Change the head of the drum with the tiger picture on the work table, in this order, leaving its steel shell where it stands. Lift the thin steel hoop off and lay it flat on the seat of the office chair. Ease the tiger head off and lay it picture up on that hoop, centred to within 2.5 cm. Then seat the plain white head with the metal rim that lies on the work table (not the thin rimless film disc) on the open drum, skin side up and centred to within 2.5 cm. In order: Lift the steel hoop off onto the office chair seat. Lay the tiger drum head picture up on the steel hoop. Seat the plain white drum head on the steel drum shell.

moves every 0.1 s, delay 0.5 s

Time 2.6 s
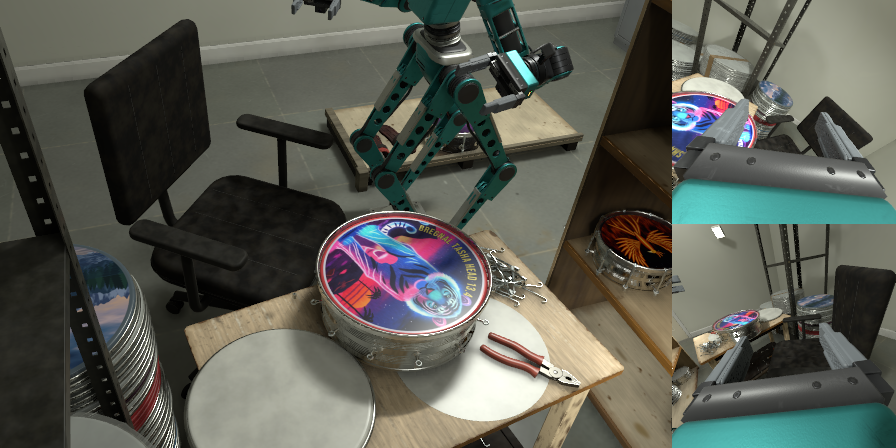C541 R490683676474507404403498525094e564703764 L573662536410507457458462582094e626698622

hold
R500502500 L500502500
R500507500e500507500 L500507500e500507500
R500514500e499516500 L500514500e500515499
R500521500e500521500 L500521500e500521500
R500525500e501521500 L500525500e499522502
R500526500e502521500 L500526500e498522503
R500523500e501520500 L500522500e499521501
R500520500e500520500 L500520500e500520500
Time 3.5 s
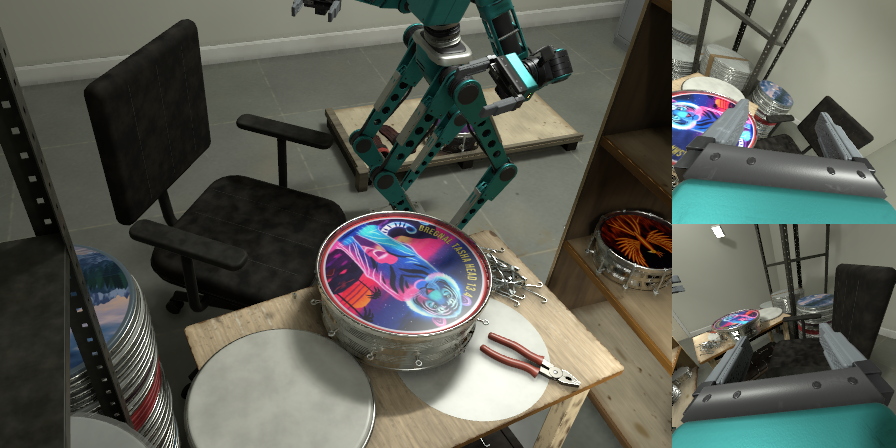C541 R490685676474507404403498525094e564704764 L573664536410507457458462582094e626699622

R500519500e499520500 L500519500e501520499
R500520500e499520500 L500520500e501520500
R500520500e500520500 L500520500e500520500
R500519500e500520500 L500519500e500520500
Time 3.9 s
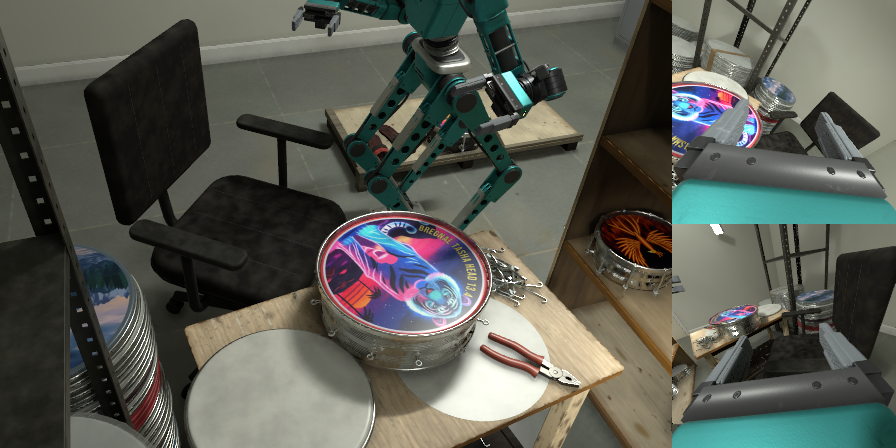C541 R490696676474507404403498525094e565713764 L573675536410507457458462582094e625708623

R500519500e500520500 L500520500e500520500
R500517500e499520500 L500517500e501519499
R500512500e497519500 L500512500e502517497
Re498511500 L500505500
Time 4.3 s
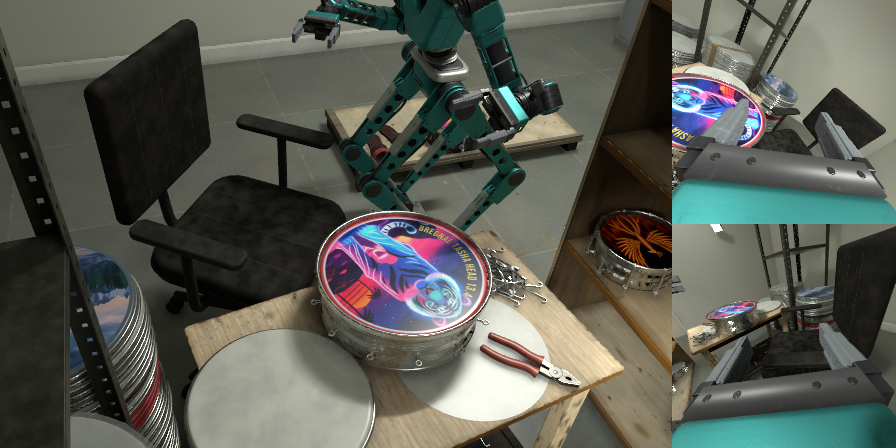C541 R490706676474507404403498525094e565725764 L573685536410507457458462582094e626720623

R500501500
hold
R500501500
hold
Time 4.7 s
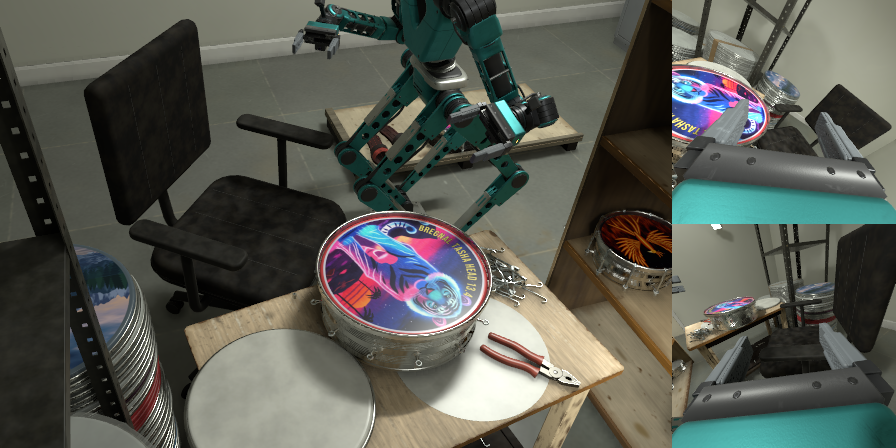C541 R490713676474507404403498525094e565731763 L573692536410507457458462582094e626726623

hold
hold
hold
hold
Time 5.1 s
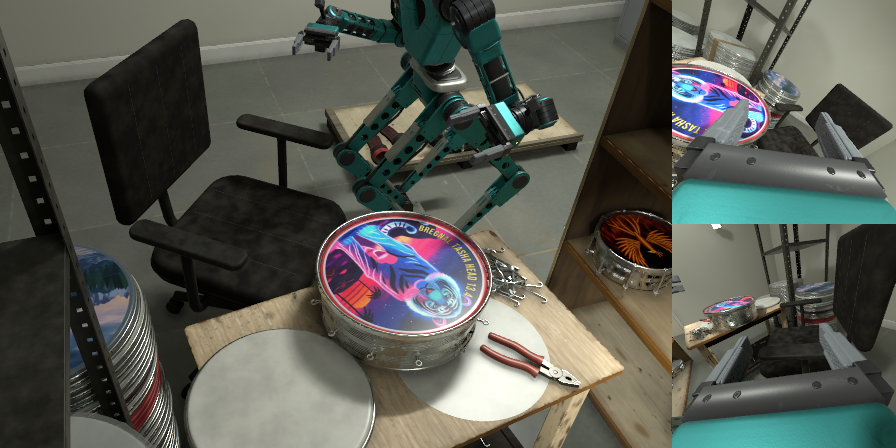C541 R490713676474507404403498525094e564734763 L573692536410507457458462582094e626728622

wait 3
L500499499501500501500
L500495497502499504500
L499490494504498508500e498500497
L499484491506498512500e499500496
L500480489508498517500e497501494
L502475486511498522500e495502492
L505471482514498526500e494501490
L508467479516498529500e493500489
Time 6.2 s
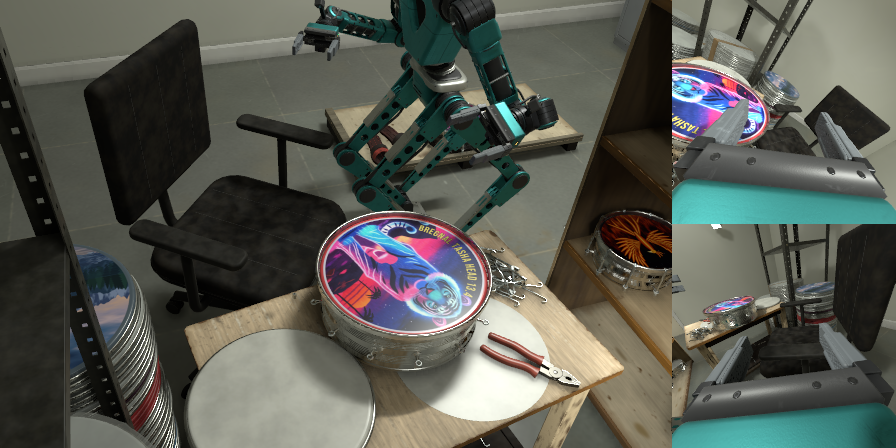C541 R490713676474507404403498525094e564734763 L573691536410505456458459581094e626729621

L512466477518499533500e492500488
L517465474520501538500e491501487
L523466471522503542500e490500486
L528469468523505545500e489499485
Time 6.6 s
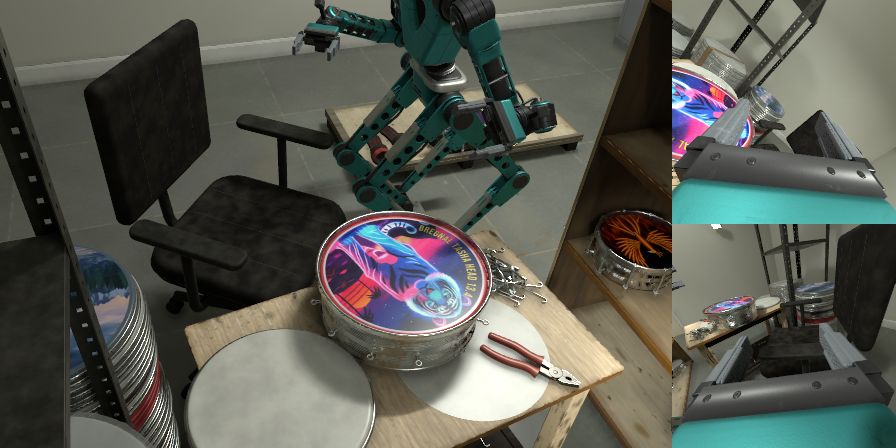C541 R490713676474507404403498525094e564734763 L573683531412488453469440574094e625729618

L533474465524507548500e489499484
L538481462525510551500
L540489461525512554500
L541498459524512557500
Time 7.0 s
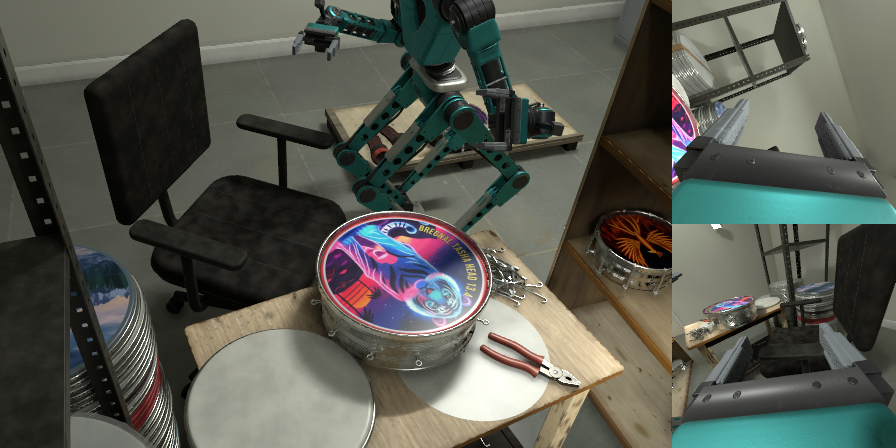C541 R490713676474507404403498525094e564734763 L579668520426460446507416554094e622729613

L540509457524513558500
L536519457523514560500
L531528459522513562500e486494482
L524536461521511561500e488493482
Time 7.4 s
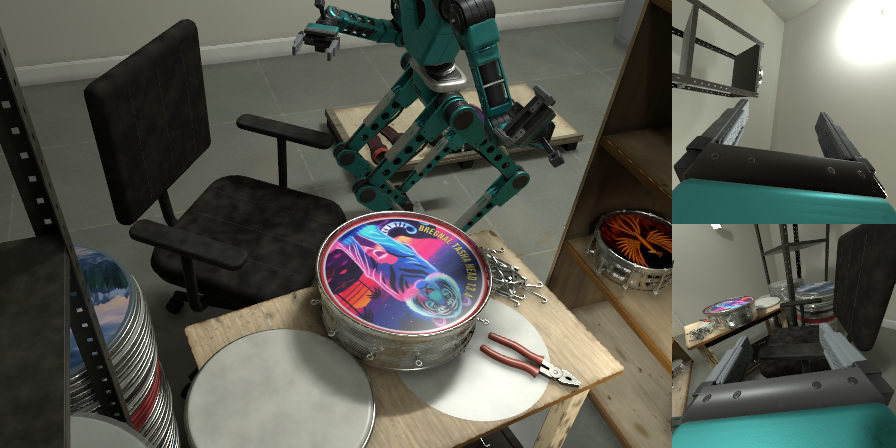C541 R490713676474507404403498525094e564734763 L596655503464437431578439515094e616727603

L516543465520510561500e490492482
L506548469520508561500e490491483
L498549475520505559500e490490483
L490549481520503556500e491489484
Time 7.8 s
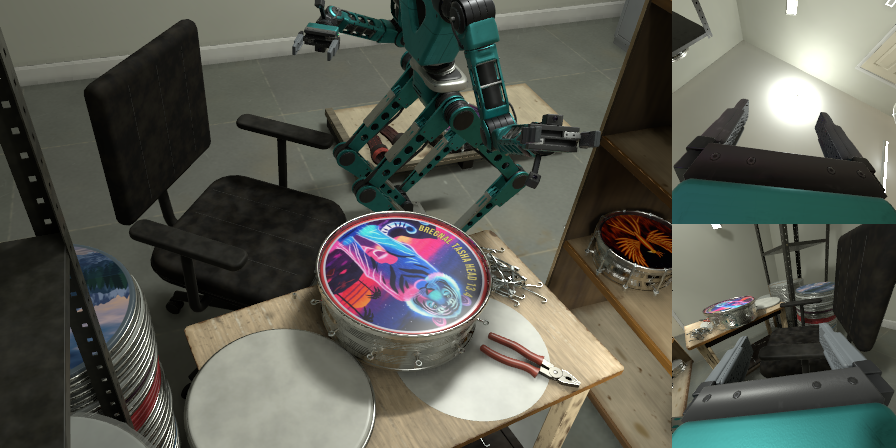C541 R490713676474507404403498525094e564734763 L611659487498445416599513489094e612726597

L483548487521501553500e492489485
L478544492521500549500e493489486
L474539498521498545500e494489487
L472534503522496541500e495490488
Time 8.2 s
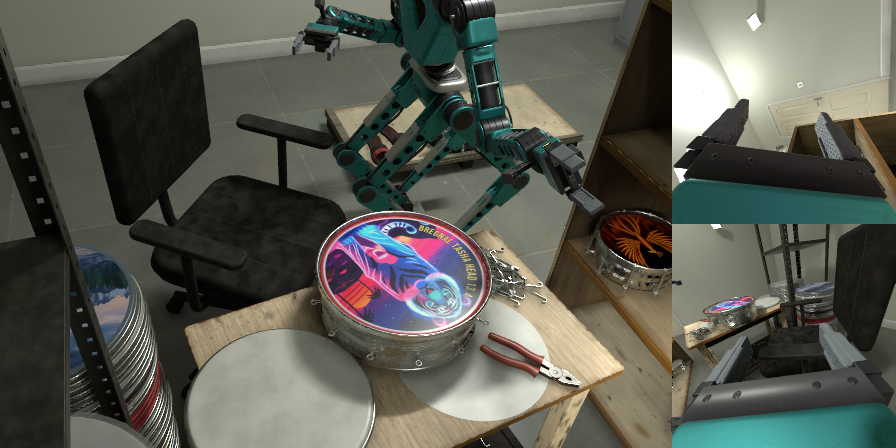C541 R490713676474507404403498525094e564734763 L619677471520483404544590493094e607722589

L471528507521496536500e495490489
L471523510520496532500e495491490
L474518511519495527500e496491491
L477514512518496523500e497492492
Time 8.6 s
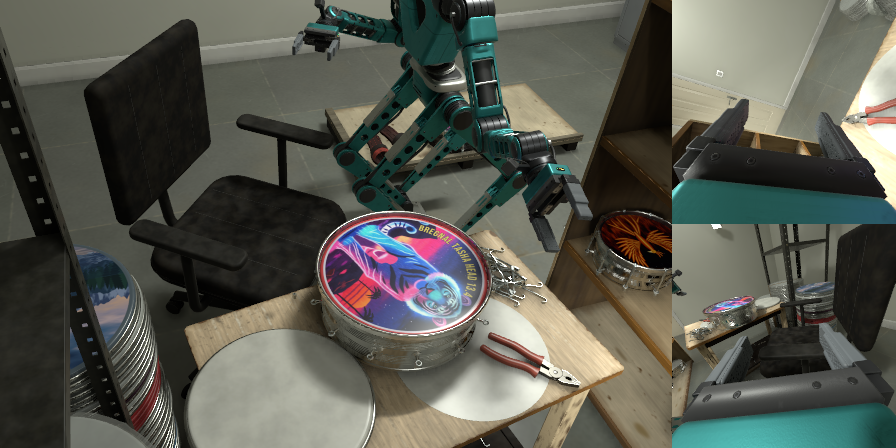C541 R490713676474507404403498525094e564734763 L612698465514527405464591521094e603718582

L480509512516497519500e498492493
L483507511513497515500e498494495
L487505509511497511500e499495496
L491503507508498508500e499497497
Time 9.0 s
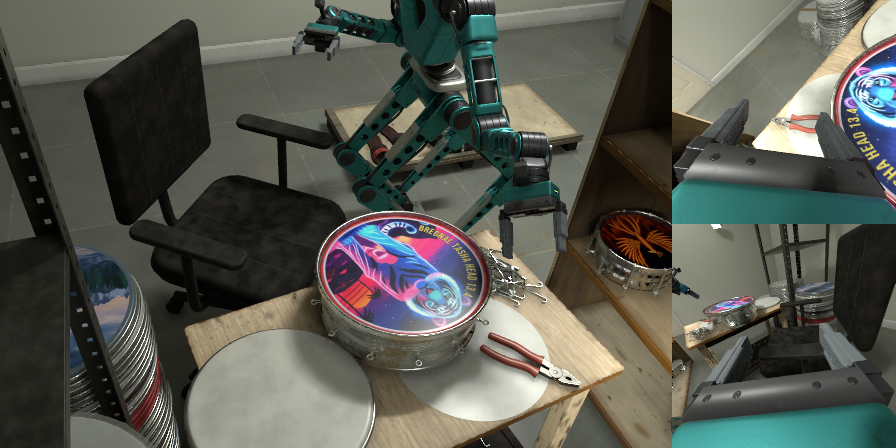C541 R490713676474507404403498525094e564734763 L599711467494557418421547539094e601713577

L494501504505499505500e499498498
hold
hold
L499508495500500500483
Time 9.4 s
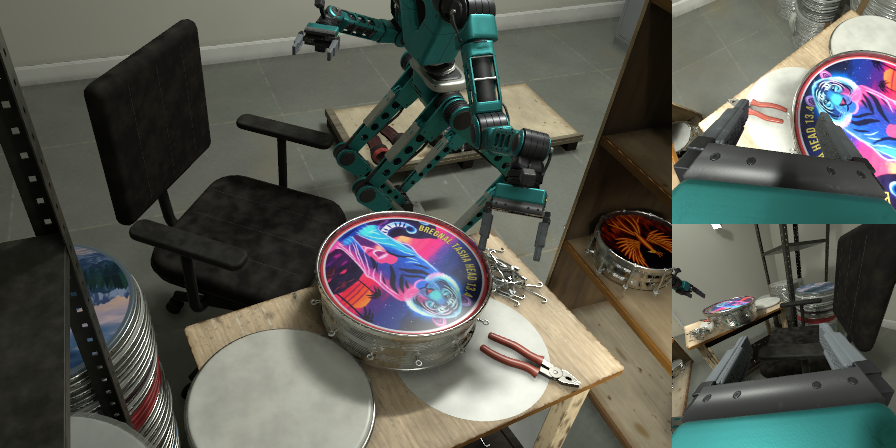C541 R490713676474507404403498525094e564734763 L590715472479571433409511540094e600710574

L496517490500500500460
L494523487500500499460
L494526485499500499460
L494527484499500500460
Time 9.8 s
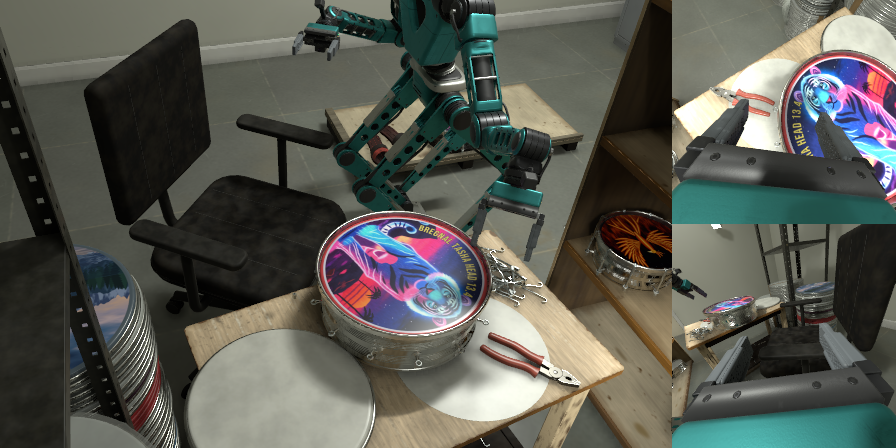C541 R490713676474507404403498525094e564734763 L587716474474574438408500539094e600709573

L494526485500500500460
L495520488500500500462
L497515493
L499507497
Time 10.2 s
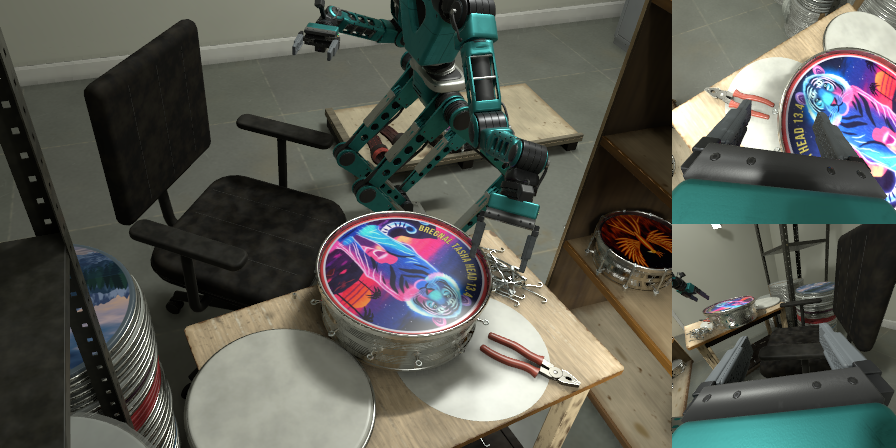C541 R490713676474507404403498525094e564734763 L585723470474575439408500539083e598708573

L500502499
hold
L500501500500500500473
hold
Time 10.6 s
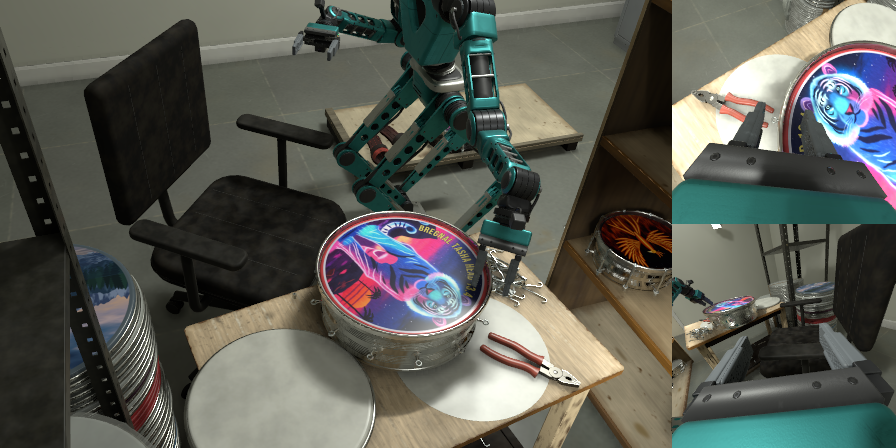C541 R490713676474507404403498525094e564734763 L583734464474575439408500539047e596706570

hold
hold
hold
hold
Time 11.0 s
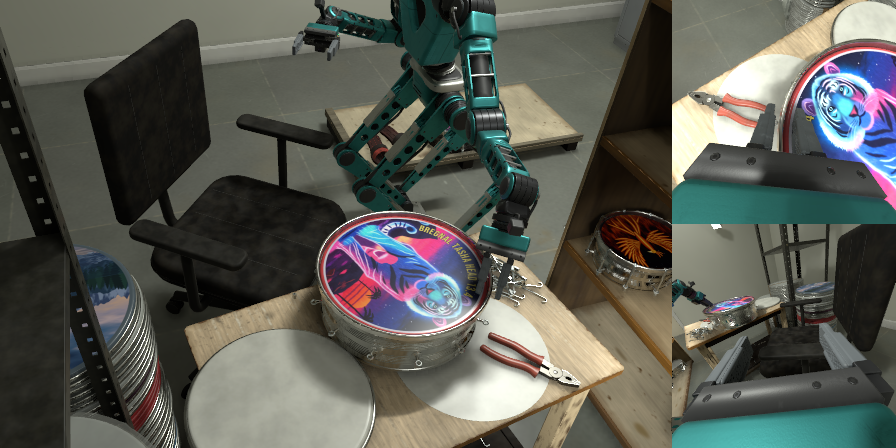C541 R490713676474507404403498525094e564734763 L583736463474574438408500539027e596705570

L499494499499499498500
L498485499498499496500
L498474500496499493500
L497468501495499491500
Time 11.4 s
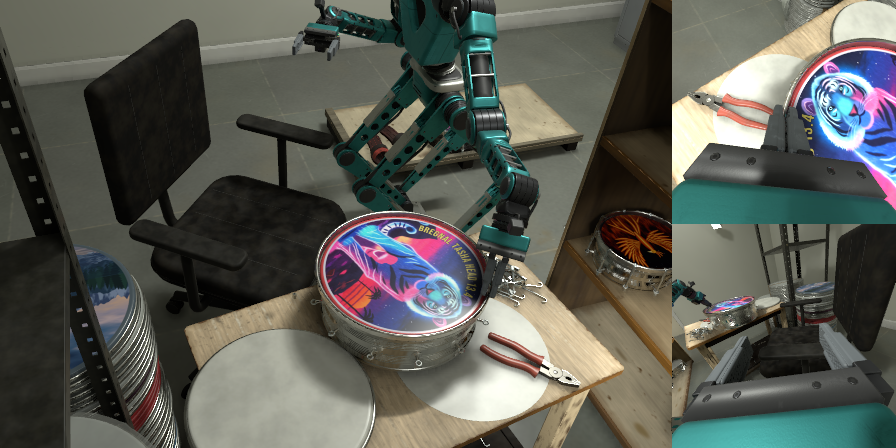C541 R490713676474507404403498525094e564734763 L583736463474574439408500540007e596705570

L493461502495499489500e491498499
L490454503494499487500e479497498
L487450505493499486500e473496498
L485451507492500486500e474494498
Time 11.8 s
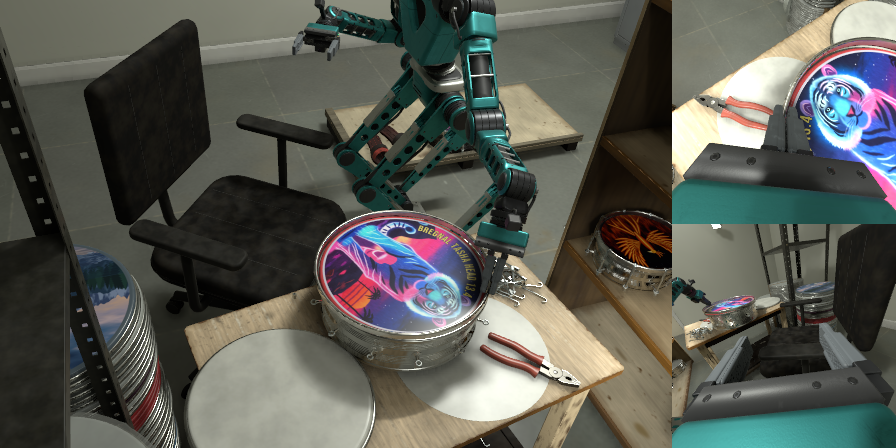C541 R490713676474507404403498525094e564734763 L582732463477575437408505539007e595705570

L482452508492500486500e477493498
L480453509493500485500
L477455509493500485500e484489496
L475456510493500486500e480488497
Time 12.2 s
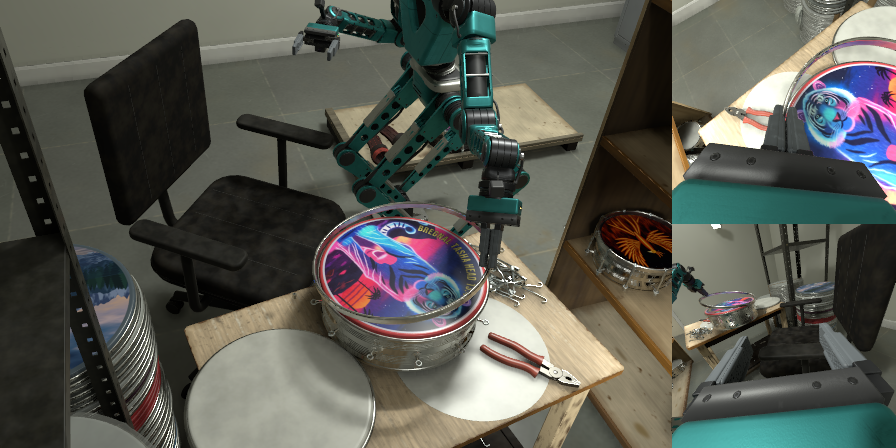C541 R490713676474507404403498526094e564734763 L579714465492572432411525538007e591704569

L472458512493500486500
L470460513493500486500
L468461514492500486500
L467463515492501486500
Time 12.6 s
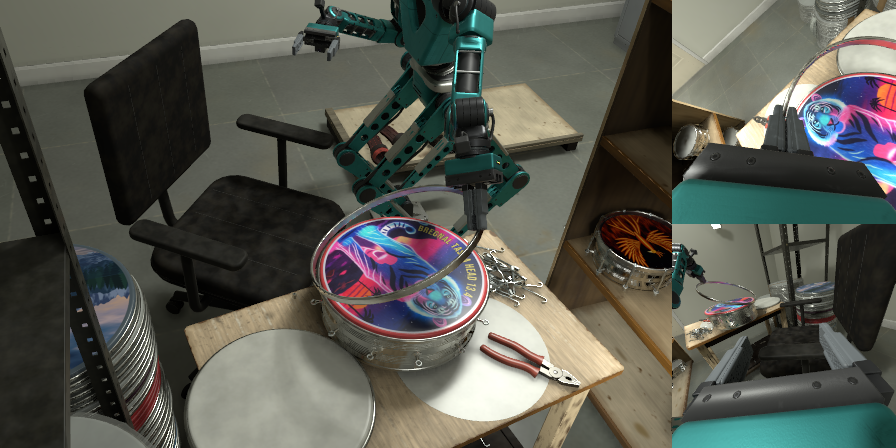C541 R490713676474507404403498526094e564734763 L570693468508565425420549534007e582701568

L465466516493501486500
L463468516494500486500
L461470516494500486500
L460471517493501487500
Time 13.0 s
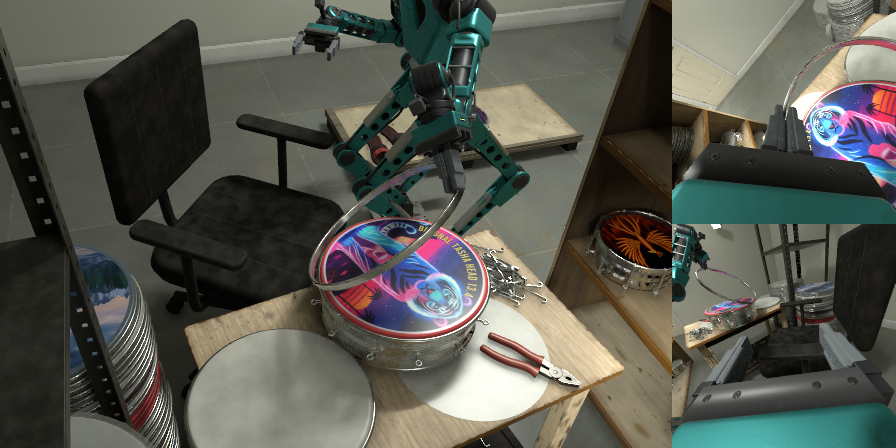C541 R490713676474507404403498526094e564734763 L558675473522554419433569528007e574695566

L461471518493501487500
L461472518494501487500
L462476517494501488500
L465479515495501490500
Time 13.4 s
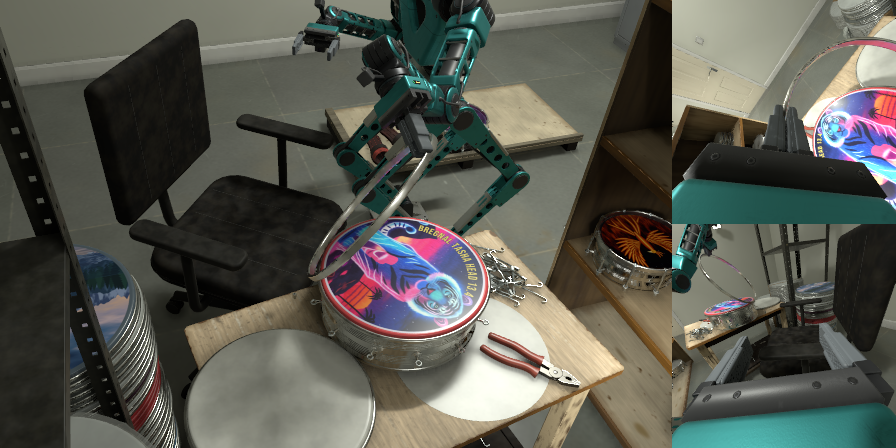C541 R490713676474507404403498526094e564734763 L542660480533540415451585521007e564688566

L473485512496500492500
L482490508497500495500
L491495504
L498498501500501500500
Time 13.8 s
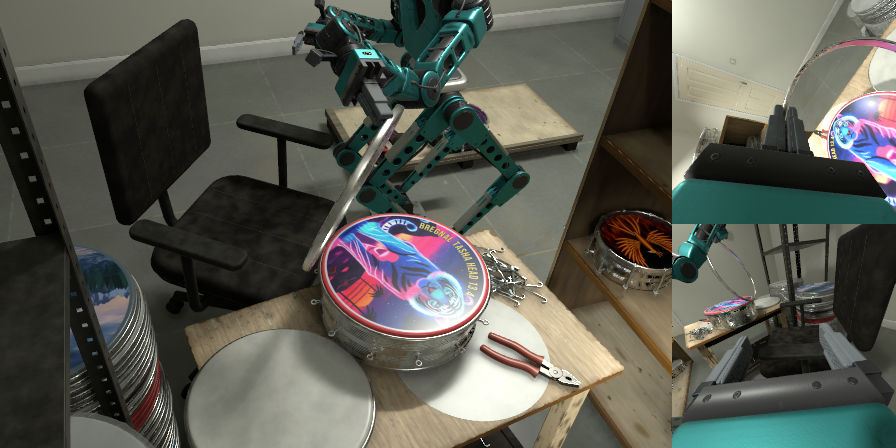C541 R490713676474507404403498526094e564734763 L524648488539524411470595513007e552680569

hold
L500499500
hold
L499499502
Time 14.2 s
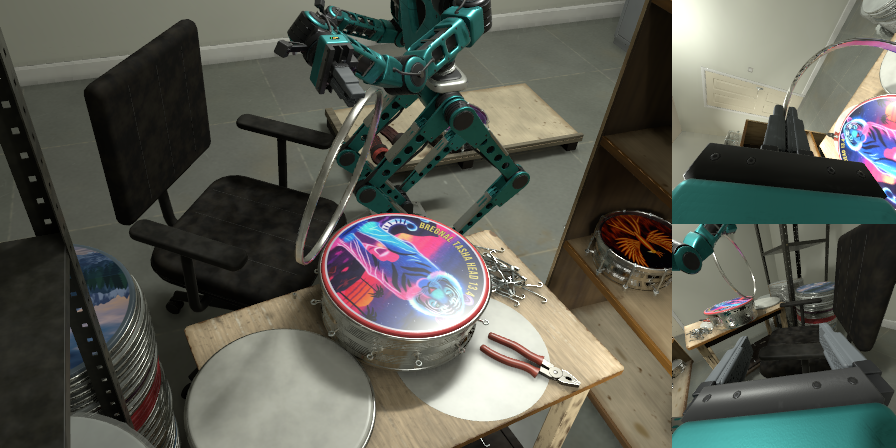C541 R490713676474507404403498526094e564734763 L513643492542515410481598508007e544674574

L495499508500503500500
L489500517500506500500e502511501
L482500527499509500500e502515502
L476500535499512500500e501518505
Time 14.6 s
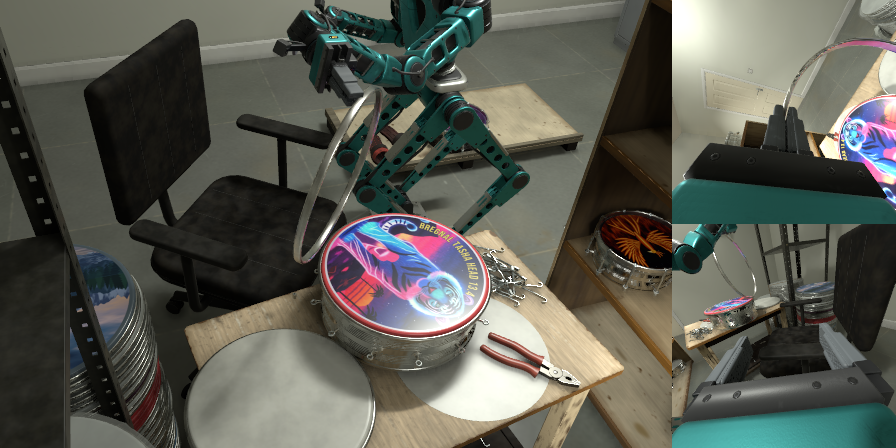C541 R490713676474507404403498525094e564734763 L513643492541515410481598508007e544674574

L472501541500514500500
L470501544500515501500
L469502545499515501500
L468503546499515500500
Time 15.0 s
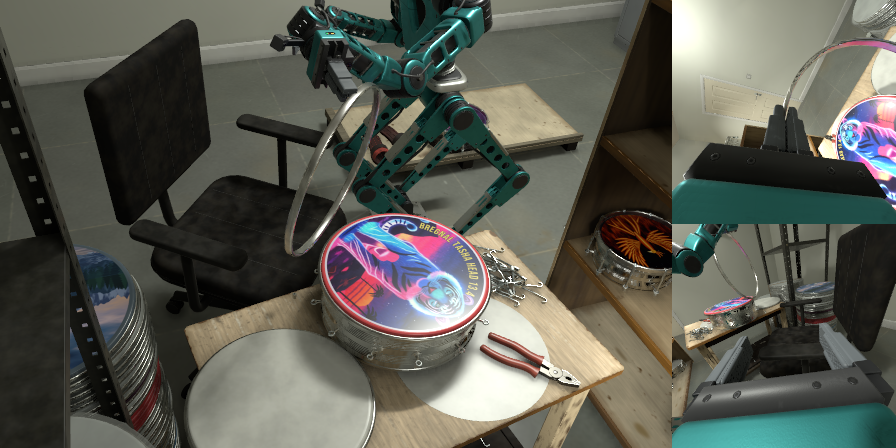C541 R490713676474507404403498525094e564734763 L510643497535516408481598510007e544676574

L468506545500515500500e494513513
L470510545500515500500e495513512
L471515544500514500500e496516514
L471520542500513500500e497518516
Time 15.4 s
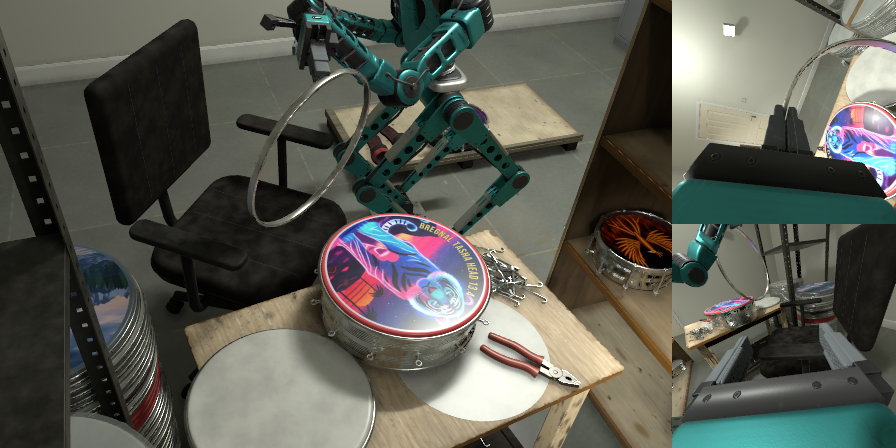C541 R490713676474507404403498525094e564734763 L497644515514516402484598513007e543684577

L472525540500512500500e499519516
L474530538500511500500e501521516
L477533535500510500500e503521515
L478536533500510500500e505521514
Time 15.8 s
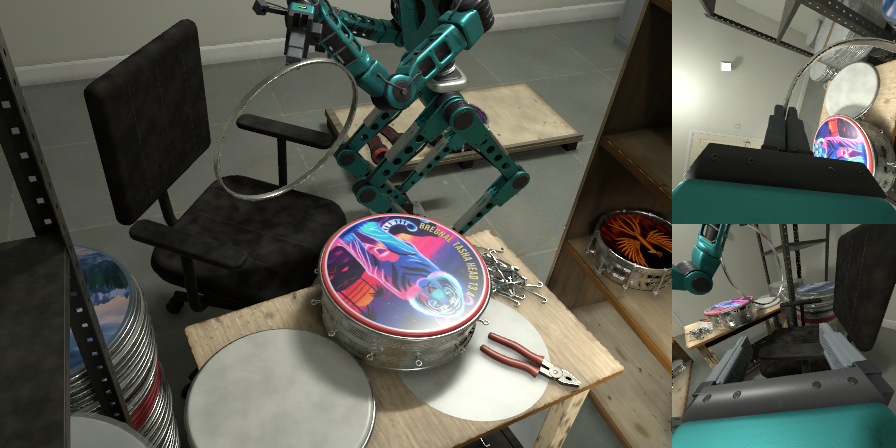C541 R490713676474507404403498525094e564734763 L483648535491516402488598517007e540691583

L479537532500509500500e505519515
L478538533501509500500e505518515
L479537533501509500500e505516515
L479538532501509500500e505515515
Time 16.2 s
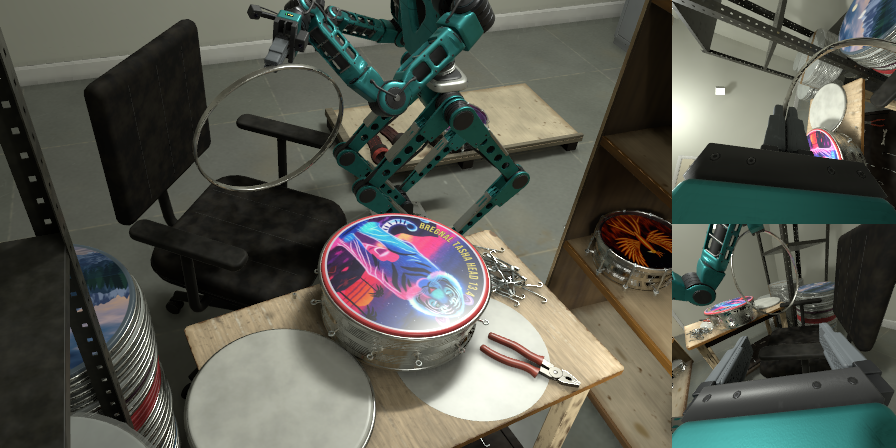C541 R490713676474507404403498525094e564734763 L470660552473516405490598519007e539699591

L480539530501508500500e506514514
L482539526501508500500e506513512
L489536514502506500500e509513510
L495534502503503500500e511515512
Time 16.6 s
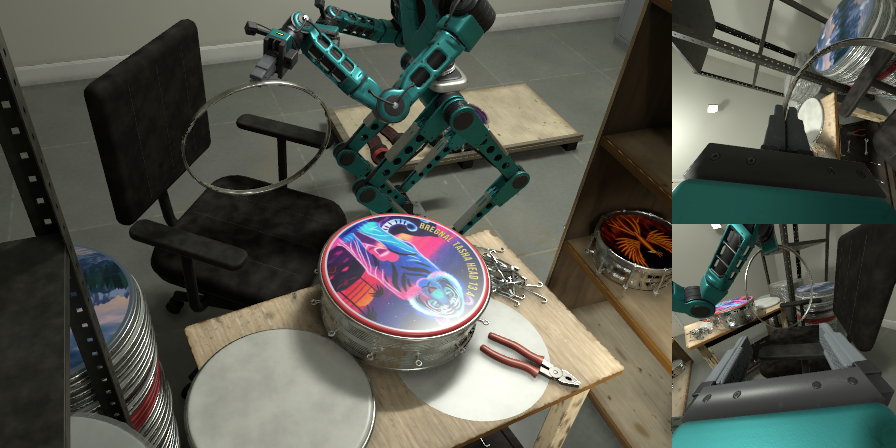C541 R490713676474507404403498525094e564734763 L460677566460516410493598521007e541708597

L500529494503501500500e511513509
L503525489504499501500e510512508
L507519478508498502500e509512512
L511517467512496502500e508510512
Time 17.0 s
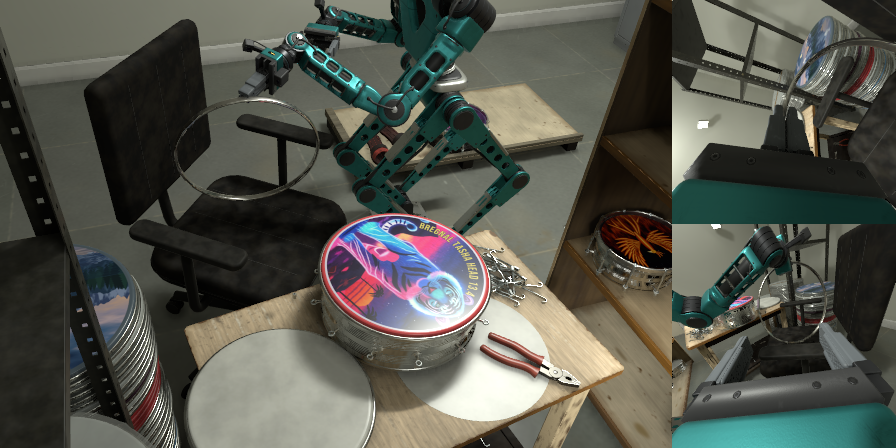C541 R490713676474507404403498525094e564734763 L451696578448517416495597523007e545716604

R500500500 L516519460514494502500e507508510
L520523458516493503500e507507506
L523527460517492504500e507507508
L524528463516492504500e504506512
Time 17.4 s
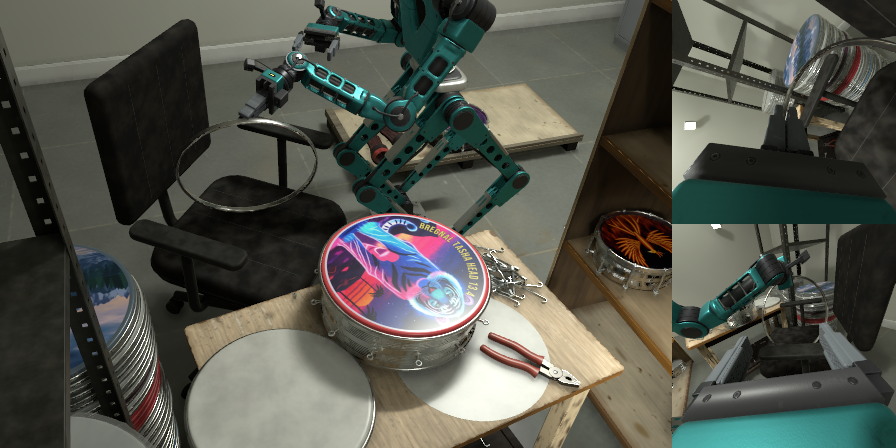C541 R490713676474507404403498525094e564734763 L452707574448521417494596528007e548720608

L526529466515492504500e504505510
L528531469515491505500e504505510
L528533475514491505500e504505511
L526534480514492506500e503505513
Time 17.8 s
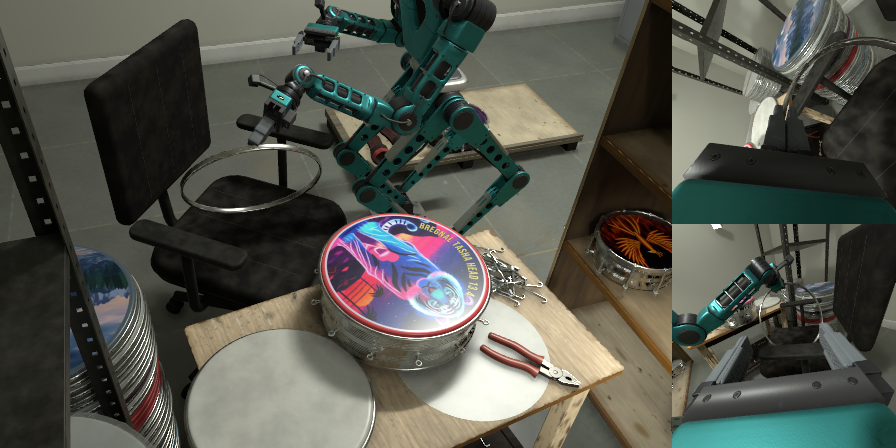C541 R490713676474507404403498525094e564734763 L461716554454539420483585550007e552724613

L523536487514492507500e500503516
L520538492514491507500e496501519
L514540497514492507500e496500515
L507541500514493508500e495498512
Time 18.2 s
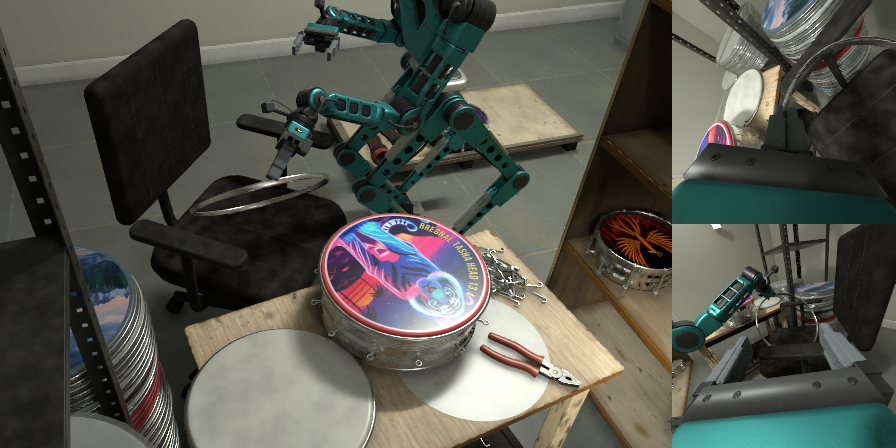C541 R490713676474507404403498525094e564734763 L473730541461553425469570565007e554727617

L499544502514493509500e491495508
L492546502514495509500e488493502
L492543502512497508500e489494498
L494538503510498507500e495496494
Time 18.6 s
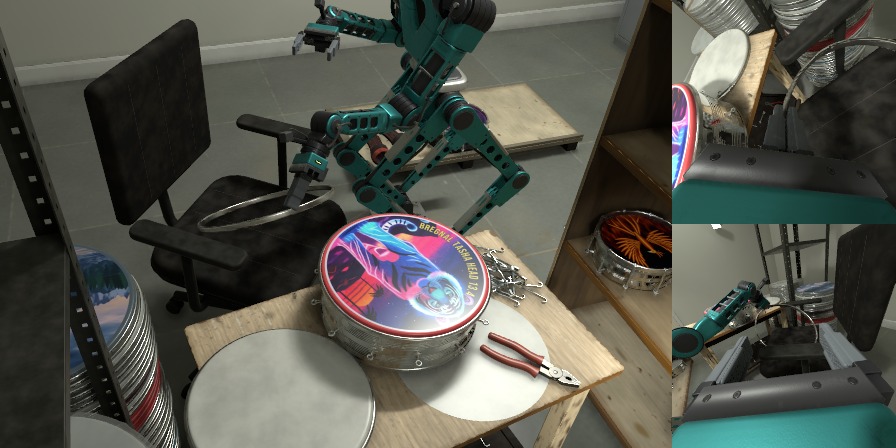C541 R490713676474507404403498525094e564734763 L482747537462564433454550574007e553728624

L496532503509499506500e497497493
L499527502508500505500e497497493
L499522501506500504500e499498492
L499518501505500504500e501499491
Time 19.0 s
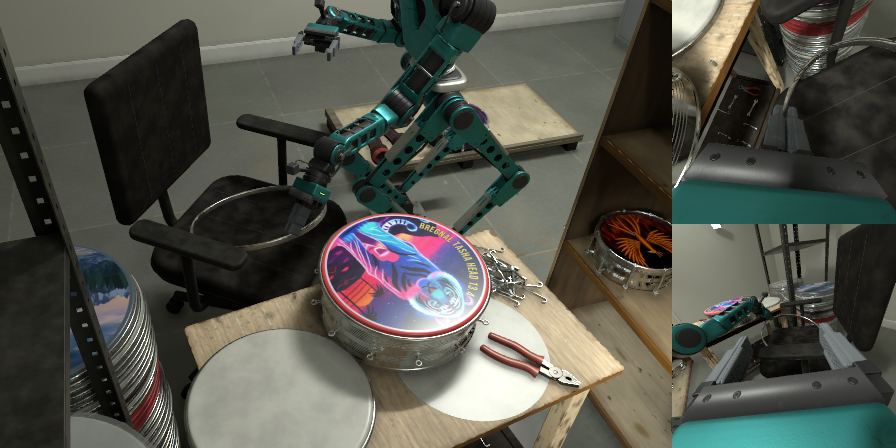C541 R490713676474507404403498526094e564734763 L480767537458571444443527577007e549725625

L501515500504500503500
L501512500503500502500
L500512499503500502500
L500512499503501502500
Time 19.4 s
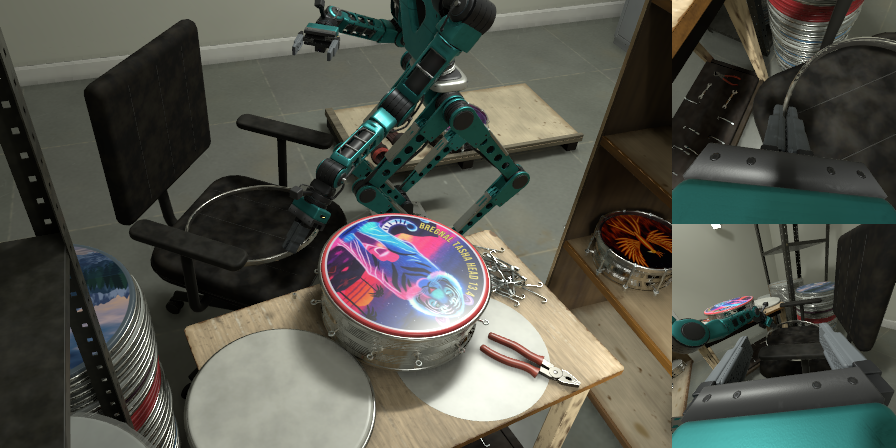C541 R490713676474507404403498526094e564734763 L479779538452574452441514579007e548724623

L501512499503500502500
L502511500503500502500
L501506500
hold
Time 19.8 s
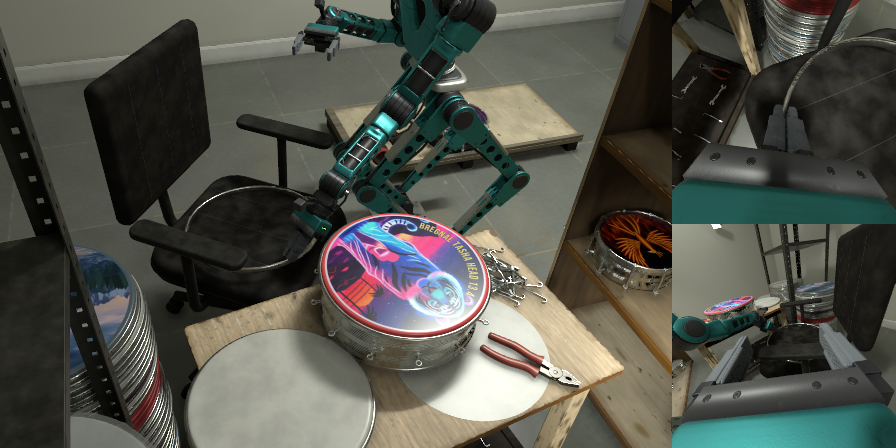C541 R490713676474507404403498525094e564734763 L479786538449574456440506580007e549724619

hold
L500500500500500500515
hold
hold
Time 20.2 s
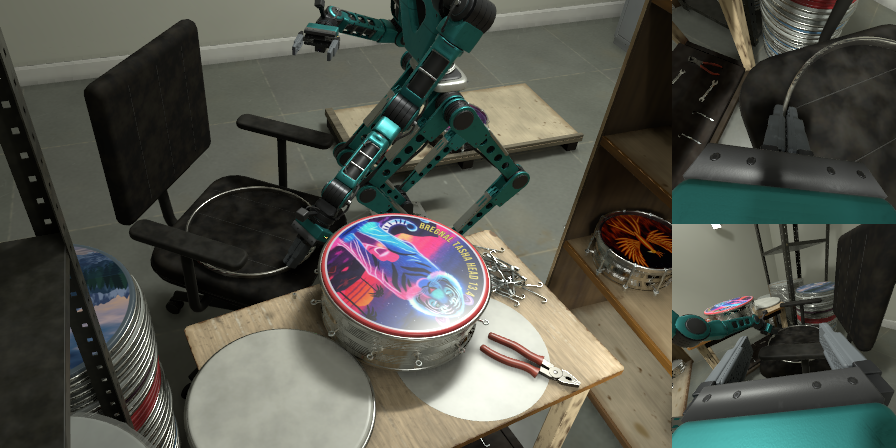C541 R490713676474507404403498525094e564734763 L479791538447574459440500580007e550724615

hold
L500499500
L500491500
L500482502
L499477509
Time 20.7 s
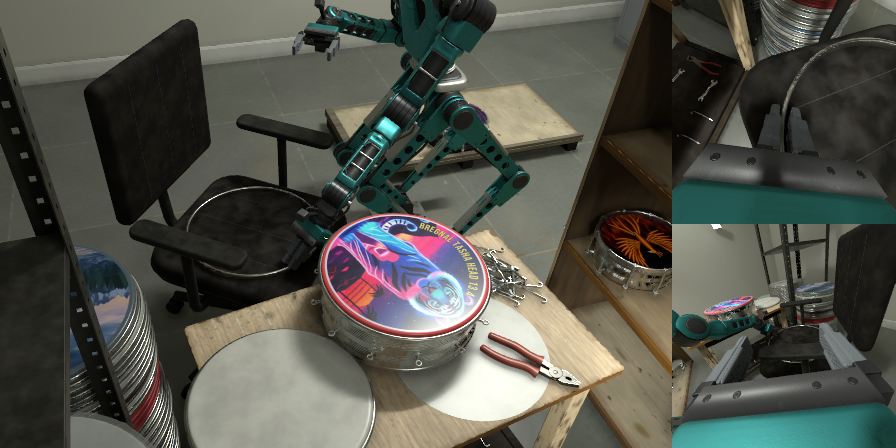C541 R490713676474507404403498525094e564734763 L479791538446574459440500580019e550724615

L498473516500500500497
L496472524
L495473529
L496479526
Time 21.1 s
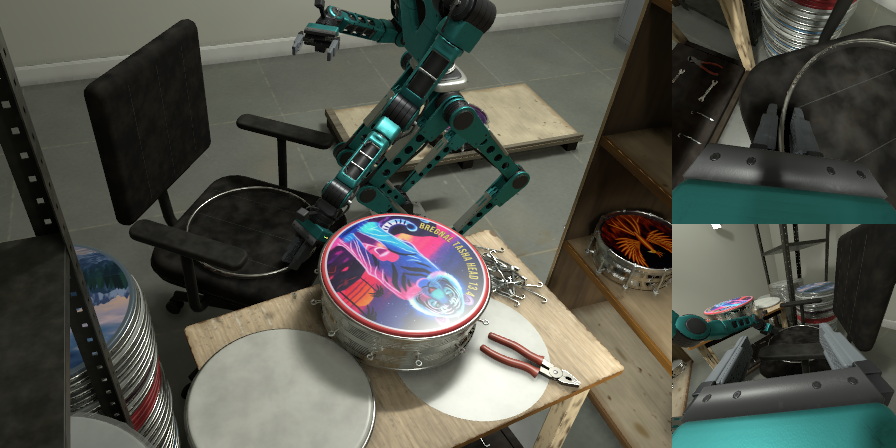C541 R490713676474507404403498525094e564734763 L479789538446574460440500580022e550724615

L497486517e500500516
L498493508
hold
hold
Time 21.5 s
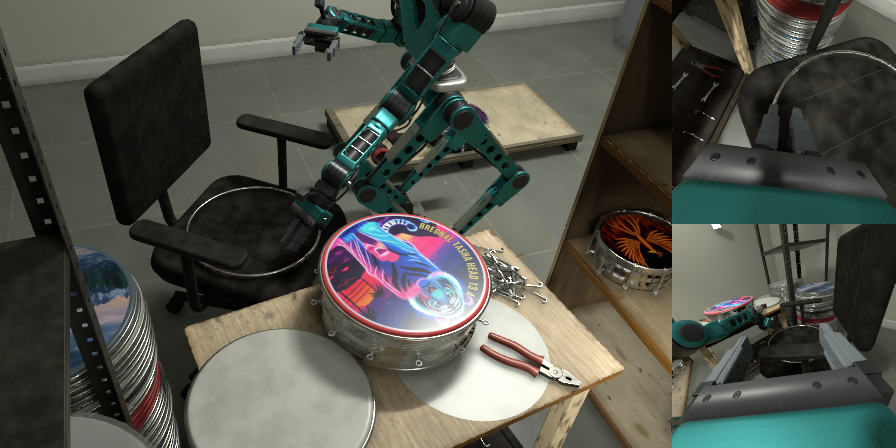C541 R490713676474507404403498525094e564734763 L478778544446574459440500580019e549725627

hold
L500500500
L500499499
L501497495497502501500
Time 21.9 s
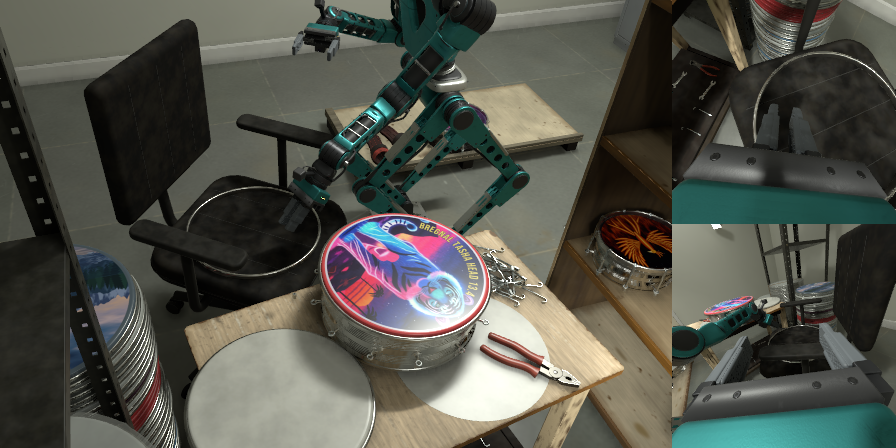C541 R490713676474507404403498525094e564734763 L477771552446574459440501580019e548725635

L503494488492503503500
L505490483488504504500
L506484478484505505500
L508479474479506505500
L511474473475506506500e524513491
L514468474472506506500e528513491
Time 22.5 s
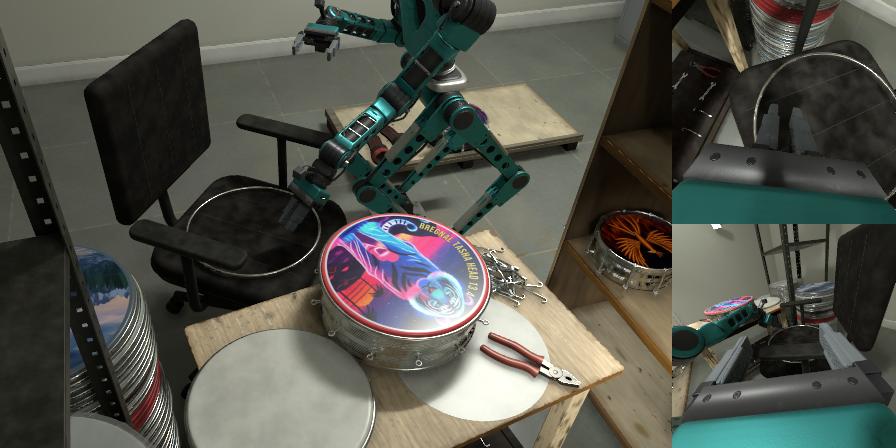C541 R490713676474507404403498525094e564734763 L477770551445572458442503581019e550726634

L518463475470505505500e532513489
L521458479467504505500e536512488
L525455484466503504500e541510487
L529454489466500503500e544508486
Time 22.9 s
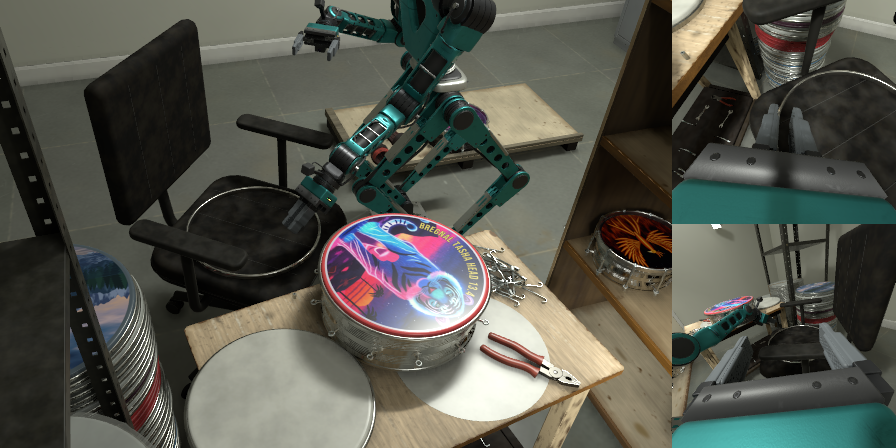C541 R490713676474507404403498525094e564734763 L480762541437554445447522582019e558731631

L532455494467497503500e546506486
L536459499469494502500e548502486
L539464503473492501500e548498486
L541472504477489500500e548495485
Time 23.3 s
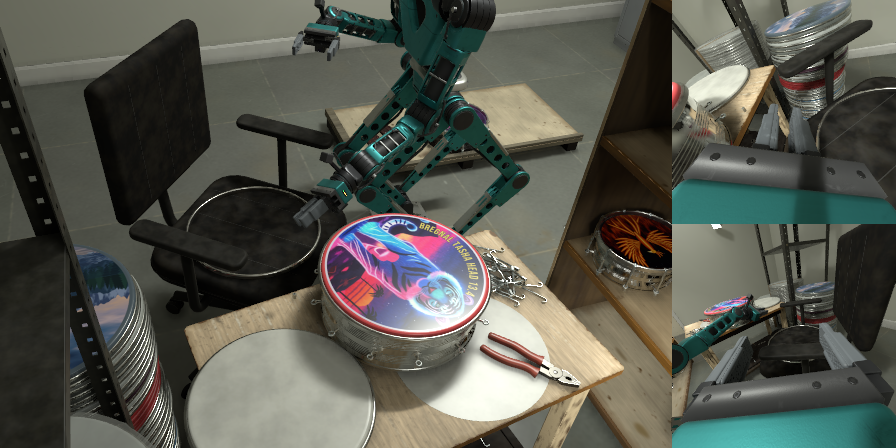C541 R490713676474507404403498525094e564734763 L489745531430520432450555567019e574736627

L542481505481487498500e547492484
L542491505487485495500e545489485
L542500504492484492500e541486486
L541508503496483490500e537484486
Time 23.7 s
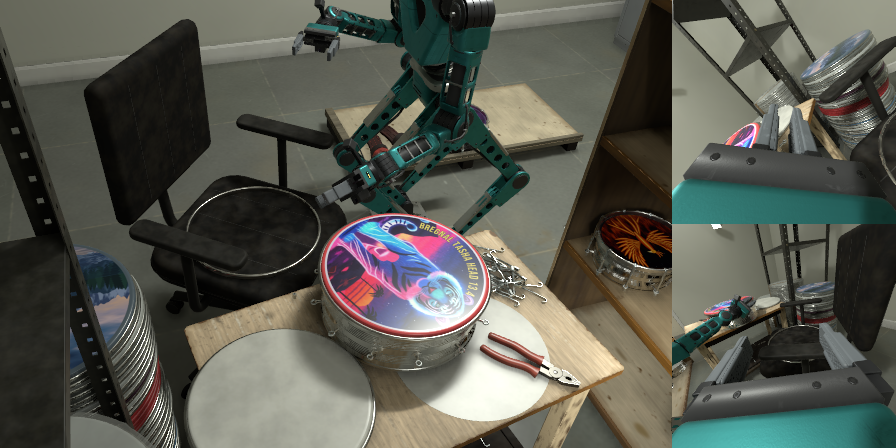C541 R490713676474507404403498525094e564734764 L504726529434484426447578531019e594737622

L540515503499483488500e534483487
L538521503503484485500e530483489
L535523503505486484500e525483490
L533524505505487483500e521484491
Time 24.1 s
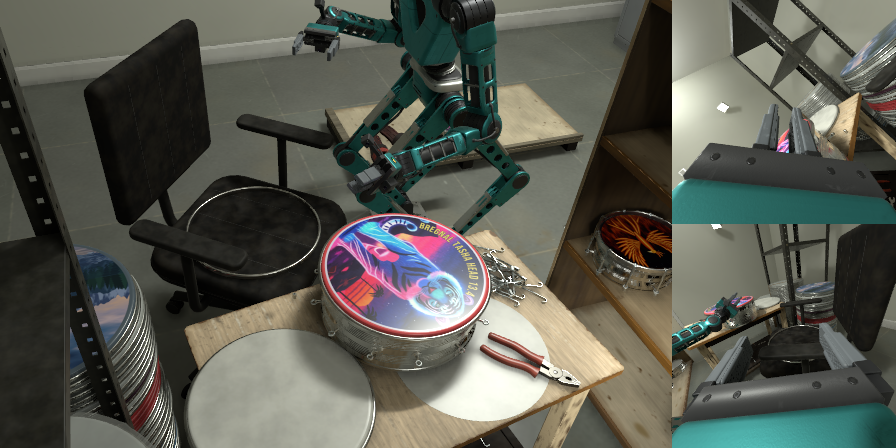C541 R490713676474507404403498525094e564734763 L520719532446469422447585503019e610734617

L529524506506489484500e518486492
L525521505506491485500e514488493
L520517505505493487500e510490495
L515512504504495491500e507493497
